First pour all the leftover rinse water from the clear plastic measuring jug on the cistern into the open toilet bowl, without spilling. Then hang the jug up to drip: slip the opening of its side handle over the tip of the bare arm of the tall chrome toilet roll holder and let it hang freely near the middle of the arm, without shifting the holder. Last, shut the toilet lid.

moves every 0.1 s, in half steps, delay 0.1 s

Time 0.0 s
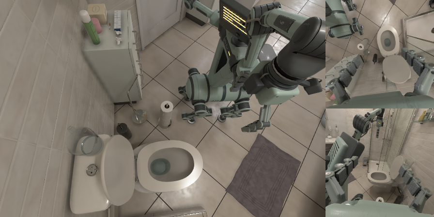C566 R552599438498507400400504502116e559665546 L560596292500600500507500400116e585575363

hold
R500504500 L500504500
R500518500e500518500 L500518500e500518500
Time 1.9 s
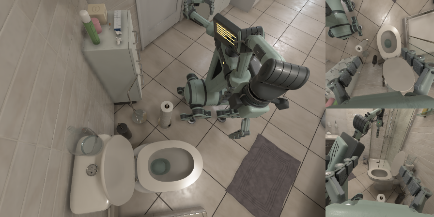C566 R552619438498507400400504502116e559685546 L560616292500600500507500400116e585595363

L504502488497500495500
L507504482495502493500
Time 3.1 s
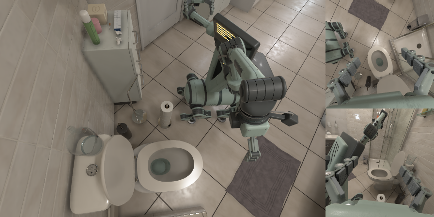C566 R552619438498507400400504502116e559685546 L571616271537590477493478403116e567606355

L532464464488508452500e452540480
L528456469490508446500e451546478
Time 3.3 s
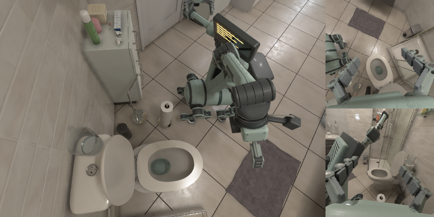C566 R552619438498507400400504502116e559685546 L575612267550582471485475404116e562610352

L521446474494508441500e449552477
L512436482495506437500e449556477
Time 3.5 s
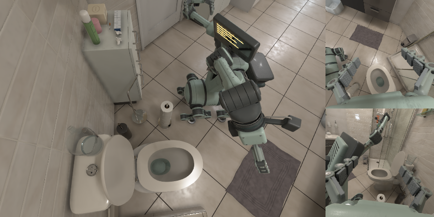C566 R552619438498507400400504502116e559685546 L577608264561572468479475405116e559613351

L500424490497504431500e450564475
L493418499501498426500e454570468
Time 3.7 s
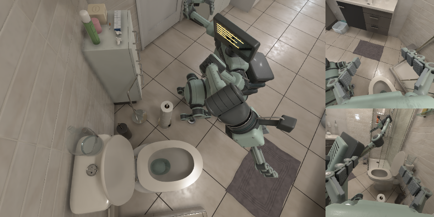C566 R552619438498507400400504502116e560685546 L579599262579550464470481407116e551622346

L491418508506488425500e463570460
L495422516507476431500e476568447
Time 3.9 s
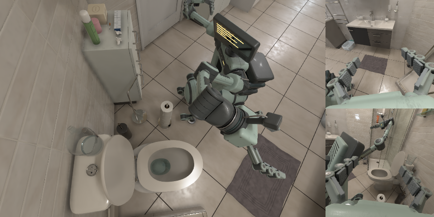C566 R552619438498507400400504502116e560685546 L578592262588532465467488406116e549626345

L501428521507466437500e490566433
L501438524506456441500e502562424
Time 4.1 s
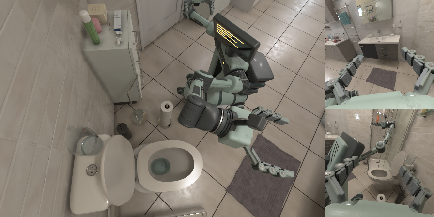C566 R552619438498507400400504502116e560685546 L577581264597502476476500403116e546636335

L489446527505450443500e511562419
L468454531504446444500e521564419
